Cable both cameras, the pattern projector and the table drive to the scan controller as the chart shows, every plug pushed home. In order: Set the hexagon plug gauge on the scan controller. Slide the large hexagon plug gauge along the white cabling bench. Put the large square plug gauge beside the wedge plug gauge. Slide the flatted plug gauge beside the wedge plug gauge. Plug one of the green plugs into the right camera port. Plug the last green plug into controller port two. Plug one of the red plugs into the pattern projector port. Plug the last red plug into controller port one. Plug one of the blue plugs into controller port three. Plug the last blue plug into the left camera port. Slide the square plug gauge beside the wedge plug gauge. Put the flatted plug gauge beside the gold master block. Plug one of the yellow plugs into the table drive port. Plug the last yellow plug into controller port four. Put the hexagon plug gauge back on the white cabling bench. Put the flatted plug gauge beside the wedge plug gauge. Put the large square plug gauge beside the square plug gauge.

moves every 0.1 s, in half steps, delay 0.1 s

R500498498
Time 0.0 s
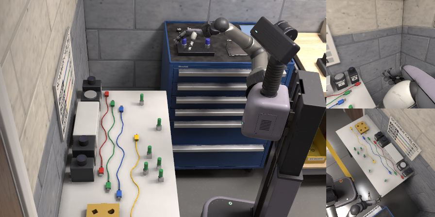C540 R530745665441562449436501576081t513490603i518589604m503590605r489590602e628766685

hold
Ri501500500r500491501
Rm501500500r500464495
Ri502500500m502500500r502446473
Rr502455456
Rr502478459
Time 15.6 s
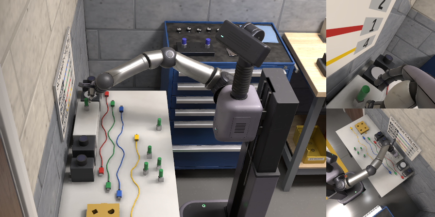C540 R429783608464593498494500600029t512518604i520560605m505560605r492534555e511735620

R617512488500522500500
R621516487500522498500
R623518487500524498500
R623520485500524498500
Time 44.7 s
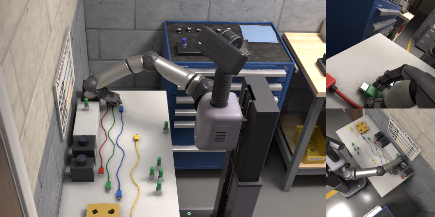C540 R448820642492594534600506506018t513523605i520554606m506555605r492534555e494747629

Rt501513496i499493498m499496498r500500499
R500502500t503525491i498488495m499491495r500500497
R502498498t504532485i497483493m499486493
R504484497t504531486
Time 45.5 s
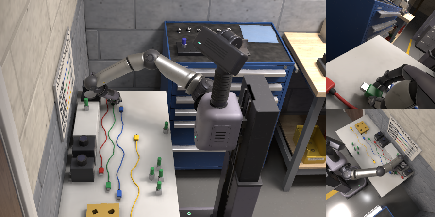C540 R449815642492594533600506508014t512526604i520552605m506553604r492534551e495744630

R523412519500460500500r500500498
R521412531502458500500
R519414542502456500500t503522491i498487495m500490495r500501498
R514418552500456500500t502521493i498488496m500490496
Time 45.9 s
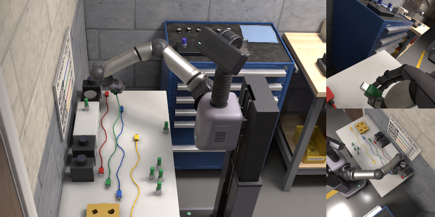C540 R452800646484594531595506530015t512526604i520553605m505554605r492534549e504733636

R509424559500456498500
R506430566502456498500t502521492r500501499
R502438566502456500500
R498450565502456500500t503523491i498487495m499490495
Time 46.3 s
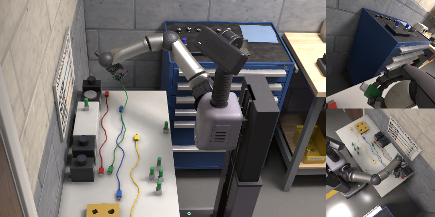C540 R453786656477594525583506556015t512526604i520552605m506554605r492535547e515728643

R495464559502456498500t504525489i497486494m499488494
R493488546504454497500t503521492i498488496m499490496
R491508532506454497500t503524490i498487495m499489495
R492530513506456497500t503521492i499488496m500491496
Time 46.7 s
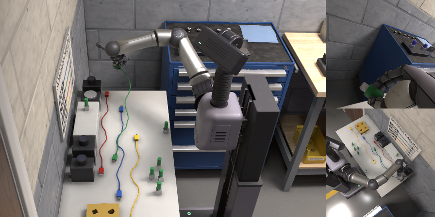C540 R452780667471594518564505577014t512526604i519552605m505553604r492536547e523728649

R494548499504456497500
R495566483504456499500
R498578474504454499500
R499584470504454499500
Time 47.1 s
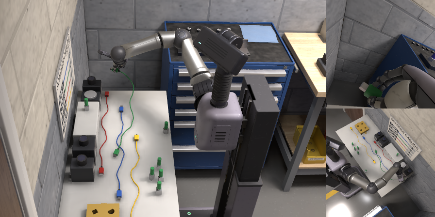C540 R451788668468594512540502591015t513526604i521552605m506553605r492536547e528731654

R499584470502454500500
R498578474500456500500
R495568479500458500500t502523491i497487495m499490495
R492550485500464500500t502521492i497488496m499491496
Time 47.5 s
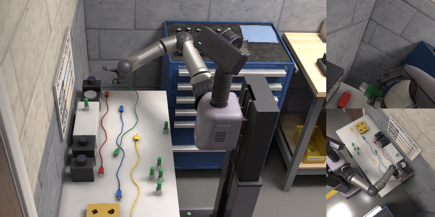C540 R450803663466594505513500599015t513526604i521552605m506554605r492536547e531737657

R490536489500474500500
R493518495500486500500
R495508497
hold
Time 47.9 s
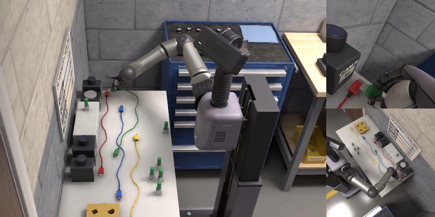C540 R449811661466594499495500600015t512526604i519553605m506553604r492536547e531741659

hold
hold
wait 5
R490496500498502500500
R478494499496504501500
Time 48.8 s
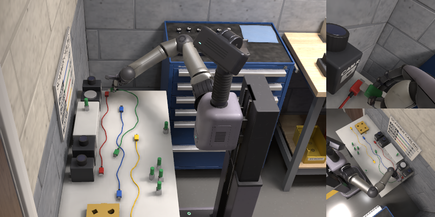C540 R448811661466594498494500600015t512526604i519553605m506553604r492536547e531741659

R467494499496506499500
R465494495496506499500
R471496496
R477498496
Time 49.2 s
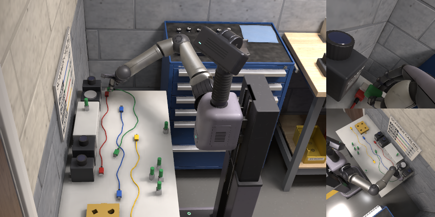C540 R444810661466594497497502600015t512526604i519553605m506553604r492536547e526739656

R481498497
R483498497
R488498498
hold
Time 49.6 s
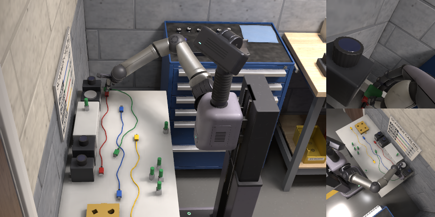C540 R440810660467594497498503600015t512526604i519553605m506553604r492536547e522738653

Rt504524491i498486495m499489496
R497498496t504526489i498484494m499487495
Rt505529487i498483493m499486494
hold
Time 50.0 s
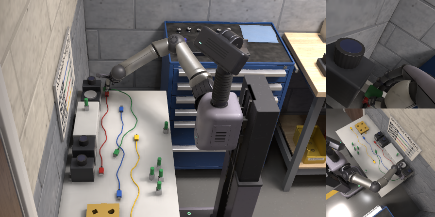C540 R439810661467594497498503600014t512526604i519553605m505554605r492536547e521738653

hold
R491496495500502500500
R485498494500506500500
R478498491500506500500
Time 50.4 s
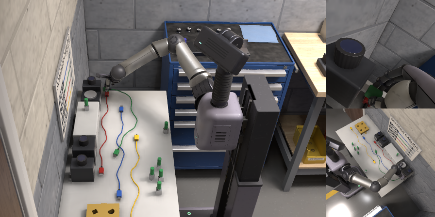C540 R439810661467594497499503600014t511526604i520552605m505553605r492536547e521738653

R478500491500506500500
R474498490500504502500
R472500490
R474500490500500502500
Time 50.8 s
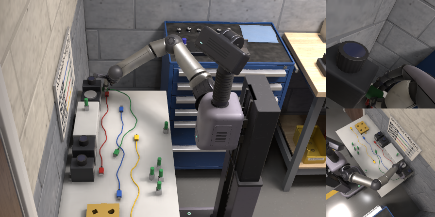C540 R437810660467594499504503600014t509527604i519552605m505554605r492536547e517737650

R483500493
R491498495500494502500t507529486i498484494
R500496498500490502500
hold
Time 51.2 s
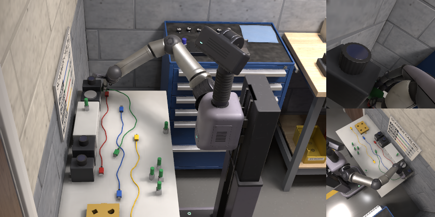C540 R436810660467594499503502600014t509527604i519552605m505554605r492536547e516737649

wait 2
Rt504523491i499487496m499490496
Rt501508498i500496499m500496499
Rt500499500i500501500m500501500
R497498496t500498500i499502500m500502500
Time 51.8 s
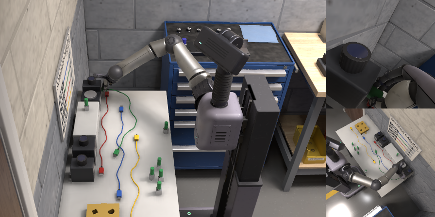C540 R436810660467594498501502600015t510526604i519553606m505555605r492536547e518737651

R497498496t500497500i499503500m500503500
Rt501496500i500504500m500504500
Rt502491500i500508499m500509500r500499504
Ri501506499m500506500
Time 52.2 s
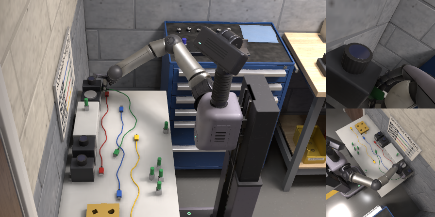C540 R436810660467594498500502600023t510522604i519557606m505559605r492536547e518737651

Rt502495500i501504500m500503500r500499504
Rr500499505
Rm500499500
Rr500499504
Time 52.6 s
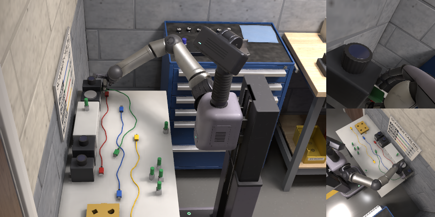C540 R436810660467594498500502600034t512516604i520563606m505563605r492534553e518737651

R502494498r500500502
R502480498
R503466495500498500500
R514460484500494500500
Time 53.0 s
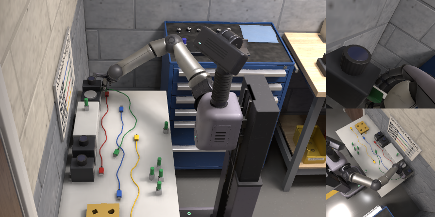C540 R436808660467594498500502600034t512516604i520563606m505563605r492534556e518737651

R527462465500488500500
R536470436500476500500
R541476411500466500500e542500522
R540482393500460500500
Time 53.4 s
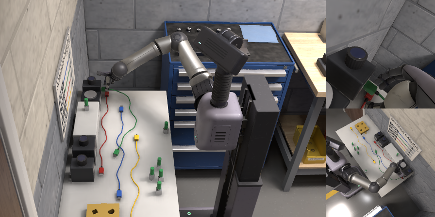C540 R440802653467594494490503599034t512516604i520563606m505563605r492534556e524735653

R539486385500460502500
R536490381500460502500
R534492379500458500500
R532494380500458500500
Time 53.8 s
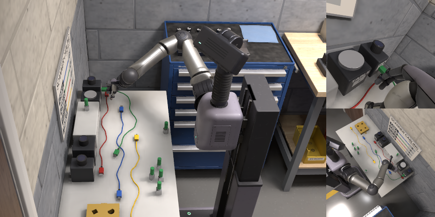C540 R447800632468594487465502594034t512516604i520563606m505563605r492534556e529734655

R530496380500458500500
R530498380500458500500
R529498378500458500500e471478472
R527498378500458500500
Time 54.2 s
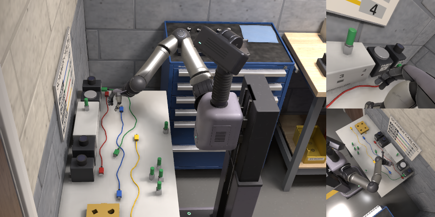C540 R452800613472594480445501583034t512516604i520563606m505563605r492534556e526729652

R527500378500458500500
R525500379500458500500
R525502377500458502500
R524502381500458502500
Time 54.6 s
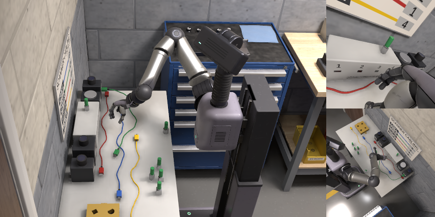C540 R458800588479594474423500564034t512516604i520563606m505563605r492534556e519724644

R521504387500460500500
R518508406498466500500
R513510429498474500500e468502467
R508506458e481506483
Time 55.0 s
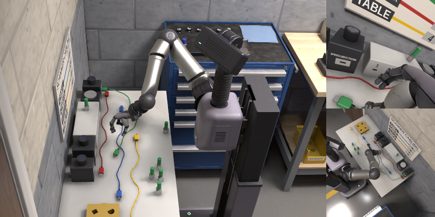C540 R462801569485594470410500544034t512516604i520563606m505563605r492534556e511720633

hold
R501500494500498500500
hold
hold
R494518487500490500500
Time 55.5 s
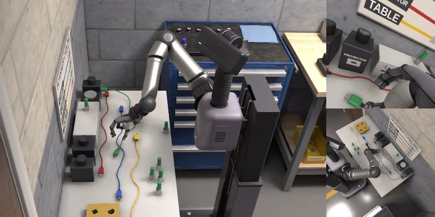C540 R462802565486594469408500540034t512516604i520563606m505563605r492534556e509721631

R486540476500482500500
R484566474500480500500
R489580480500484500500
R496576488500490500500
